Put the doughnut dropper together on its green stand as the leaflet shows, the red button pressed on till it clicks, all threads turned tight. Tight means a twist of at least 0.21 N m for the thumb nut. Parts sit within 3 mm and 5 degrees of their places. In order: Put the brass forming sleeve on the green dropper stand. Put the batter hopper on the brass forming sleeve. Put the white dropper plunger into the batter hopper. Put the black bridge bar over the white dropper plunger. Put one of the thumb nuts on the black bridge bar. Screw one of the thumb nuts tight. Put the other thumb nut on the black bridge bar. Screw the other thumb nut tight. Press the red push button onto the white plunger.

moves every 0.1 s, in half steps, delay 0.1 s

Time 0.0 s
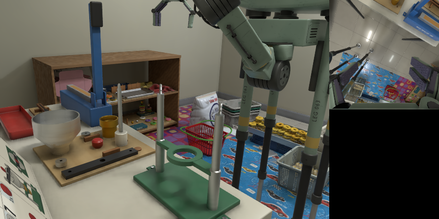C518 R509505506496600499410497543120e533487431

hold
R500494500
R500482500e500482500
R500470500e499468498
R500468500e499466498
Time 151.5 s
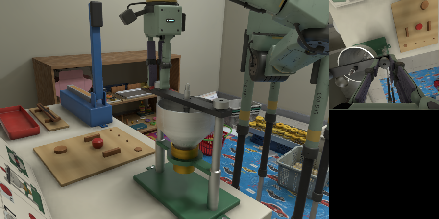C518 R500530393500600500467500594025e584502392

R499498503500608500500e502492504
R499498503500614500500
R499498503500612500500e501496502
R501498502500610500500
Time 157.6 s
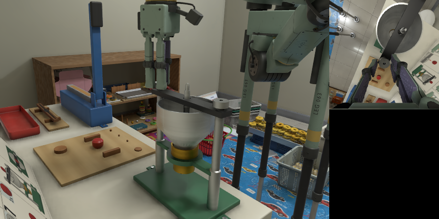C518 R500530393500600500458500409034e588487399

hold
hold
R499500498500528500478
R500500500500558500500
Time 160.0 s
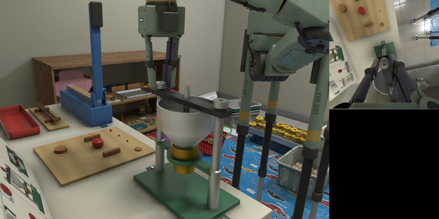C518 R500530394500600500595501530025e584501392

R500500500500462500500e499504498
hold
hold
hold
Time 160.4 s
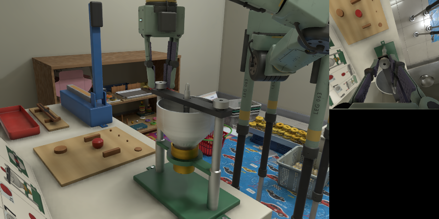C518 R499530393499600500594501535026e584501392

hold
R503500501500510500500
R503500501500522500500
R501500502500530500500e503494503
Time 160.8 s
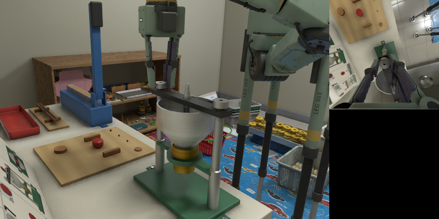C518 R499530393499600499595501532025e584501392

R501500502499532498500e506482508
R501500502499532498500
R502500499502530499500
R502500499502522499500
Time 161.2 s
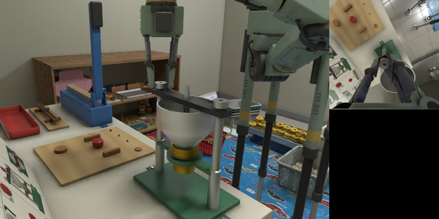C518 R499530394500600499599501510025e585500393

R502500499500514500500
R500500500498512501500
R499500498500512500500
R499500498500514500500
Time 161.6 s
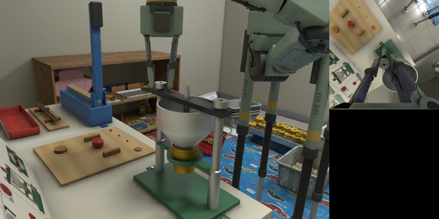C518 R500530394499600500600501501025e585501392

R499500498500514500500
R500500500500498500500
hold
hold
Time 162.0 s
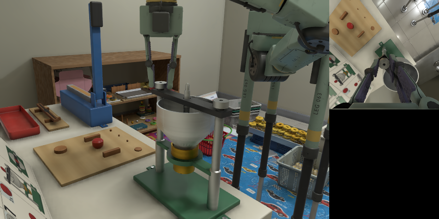C518 R500530394500600500600500499025e584501392

hold
hold
R500500500500500500525
hold
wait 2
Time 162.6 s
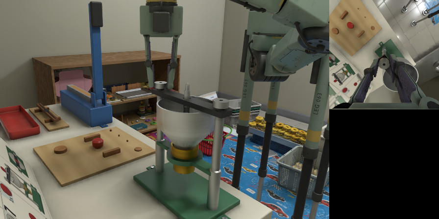C518 R500530394500600500600500499030e584501392

hold
hold
R500500500500496500500
R500498500500474500500
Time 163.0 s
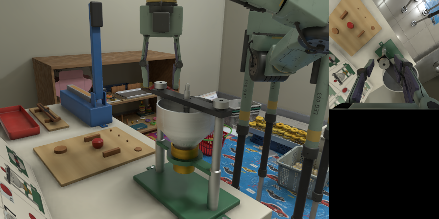C518 R500530394500600500600500499050e584501392

R500498500500452500500
R500496500500442500500
R500490500500442500500
R495466504502456504500
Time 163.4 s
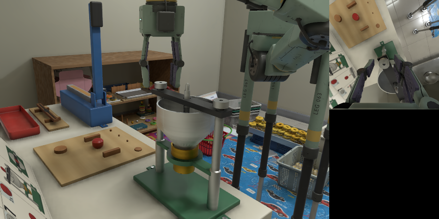C518 R500530394500600500596500528050e585499393

R486442513502472505500
R466442528504476509500
R450458541506470513500
R443482549506466515500
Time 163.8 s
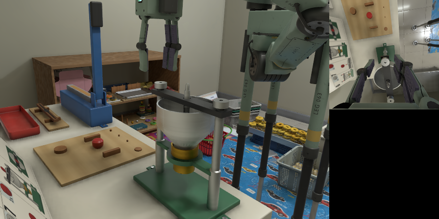C518 R496520397496600502585503553050e583493396

R445502548506464515500
R449518542505464515500e482518493
R453528538505466515500e484528488
R457534536506464515500e487532486
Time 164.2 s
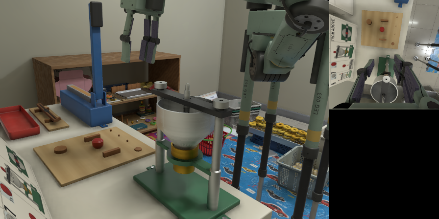C518 R484519407484599503568508573050e578492397

R461538535506464515500e486538484
R464540531506464515500e489536485
R465542529506464515500
R467542525506466515500
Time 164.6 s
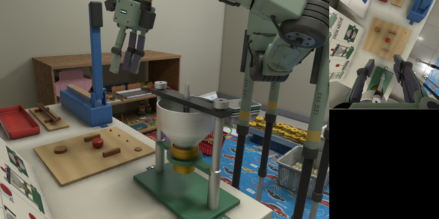C518 R476527414473596502545511589050e575499394

R469546524506464515500
R470548522505464515500
R472550521505464515500
R474552520506466515500
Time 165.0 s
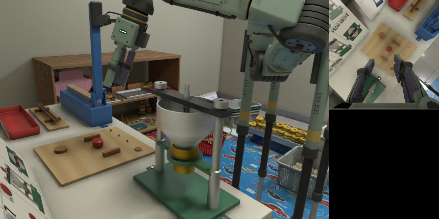C518 R469537419464593497519510598050e574501393

R473556518506464515500
R472560517506464515500
R472564517506464515500
R476570515506466515500
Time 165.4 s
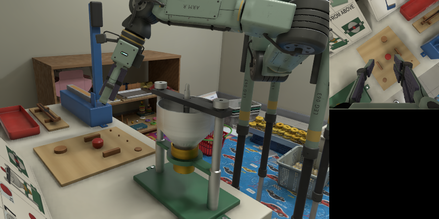C518 R463549423455589490491507599050e572503393

R476574510506466515500
R479574507506470513500
R484564503502478510500
R491540500501488506500
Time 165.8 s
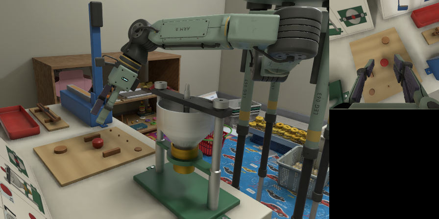C518 R458564426450585483467500595050e567507393

R499512498501496502500
hold
hold
R497524497
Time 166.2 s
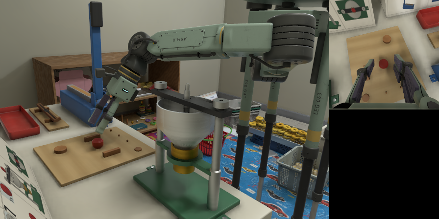C518 R457569426449584480462499593050e566509393

R493546494
R491552495
R492540497
R497522499
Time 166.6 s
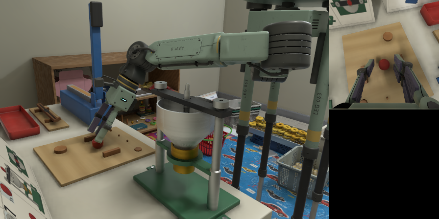C518 R455577425449584480462499593050e564513392

hold
R500500500
hold
R500500500500500500467
hold
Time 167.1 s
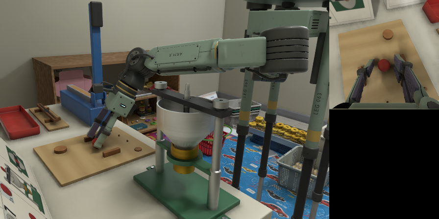C518 R455580425449584480462499593050e563515392

hold
hold
hold
hold
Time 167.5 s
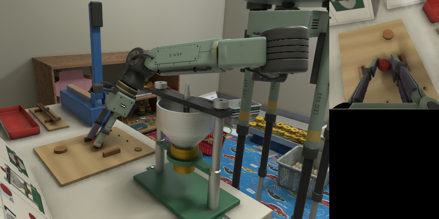C518 R455580425449584480462499593031e563515392

hold
hold
hold
hold
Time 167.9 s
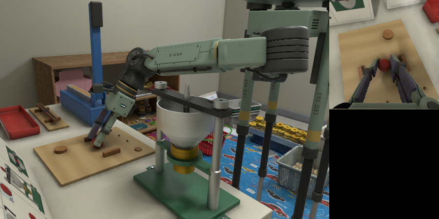C518 R455580425449584480462499593031e563515392

R505466496500498500500
R510430489
R525410478500498500500
R536408469500496500500
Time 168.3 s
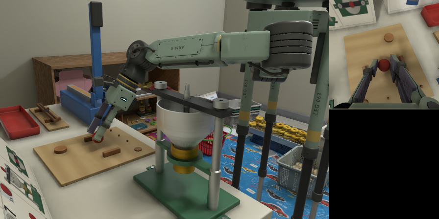C518 R456572424449584480461499592030e566511392

R546408460500496500500e561466499
R549412457499494498500e557496490
R553412453499494498500e558500492
R554416450500494500500e560490498
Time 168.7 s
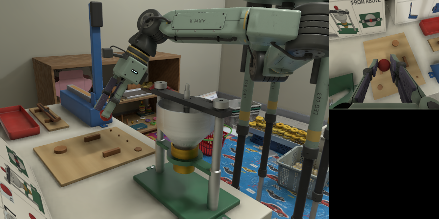C518 R465553416450584478459499591030e578505391

R556420449500494500500
R560420447499492498500
R564424446499492498500
R565426445499492498500
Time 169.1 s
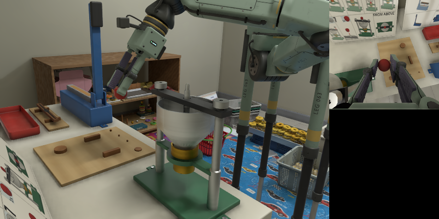C518 R477535405451584476455499589030e591502392

R566430442500494500500
R570434441500494500500
R576442438500494500500
R577452438499494498500
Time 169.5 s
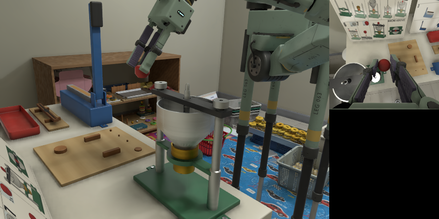C518 R492520393452584474451499587030e605499394

R579472437499494498500
R579494441
R559522456500496500500e552538503
R535540476
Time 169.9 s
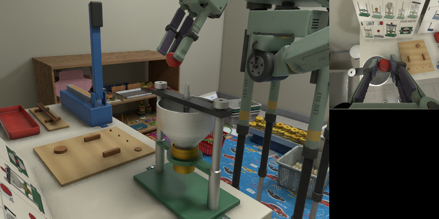C518 R509513380453584472448500585030e619502397

R511532491
R502512499
hold
hold
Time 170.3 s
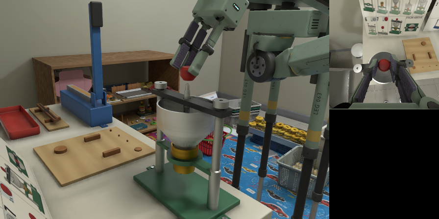C518 R513519377454584471447500585030e623507397

hold
R500502500500500496500
R497504499500500491500
R497506499
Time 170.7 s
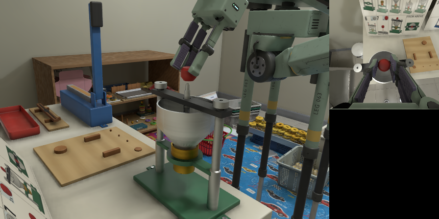C518 R514519377456585471447501585030e623507397

R498508501
R500510500
R500510500
R500510500
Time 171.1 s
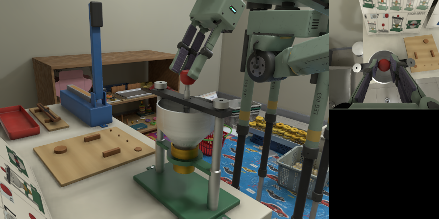C518 R513521377457586471447502585030e622506396

R500510500
R500510500
R500510500
R500510500
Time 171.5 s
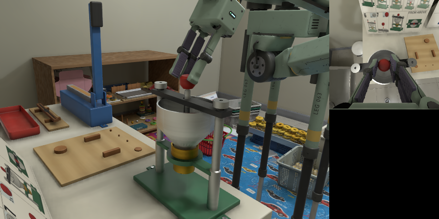C518 R513523377457586471447502585030e622507396

R500510500
R500514500
R500516500
R500516500
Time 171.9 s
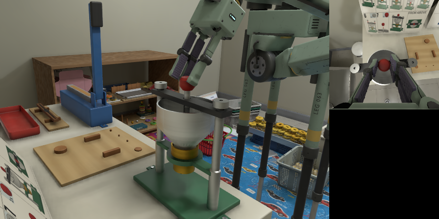C518 R513524377456585471447502585030e623508396

R499502498500500500500
R499500498501500497500
hold
hold
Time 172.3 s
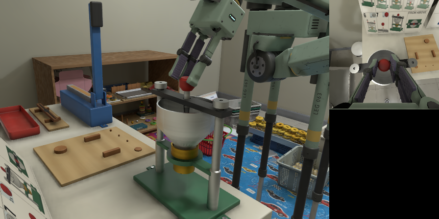C518 R513524377457585471447501585030e623508396

hold
R502500499
hold
R502498499
R500496500
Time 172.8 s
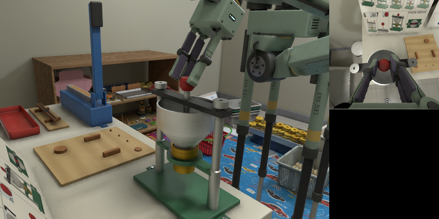C518 R513524377456585471447501585030e623508396

R500494500499500498500
hold
R502498499499500498500
hold
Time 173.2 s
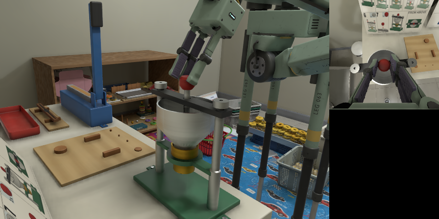C518 R513524377457586472447501585030e622507396

hold
R501502502
R501504502
hold
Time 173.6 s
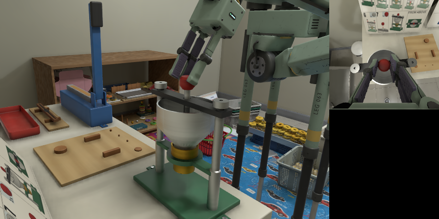C518 R513524377457586472447501585030e622508396

hold
R502500499500500500529
hold
R500500500
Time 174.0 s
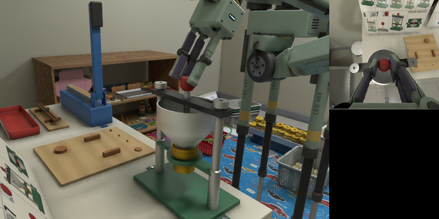C518 R513524377457586472447501585032e622508396

hold
hold
hold
hold
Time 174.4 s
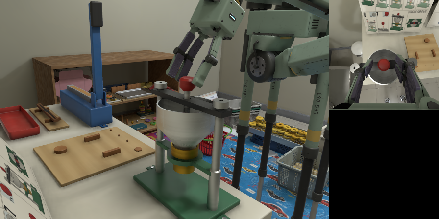C518 R513524377457586472447501585060e622508396

R506480504
R512452508499500498500
R519430513
R525422517
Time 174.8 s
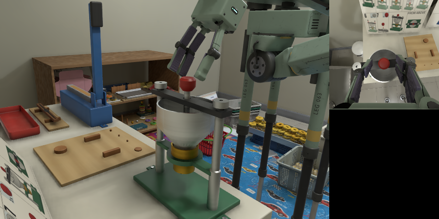C518 R514519378457586471447502585060e622505397

R525428517502500499500
R522442515
R512466508
hold
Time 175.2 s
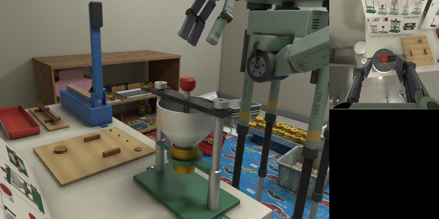C518 R519505382458586472447501585060e623498400

hold
hold
hold
hold
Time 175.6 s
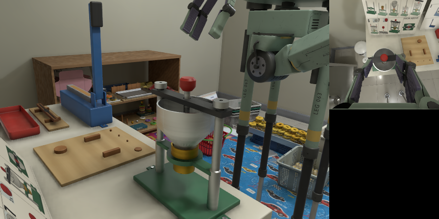C518 R520503382458586472447502585060e623497401

hold
hold
hold
hold
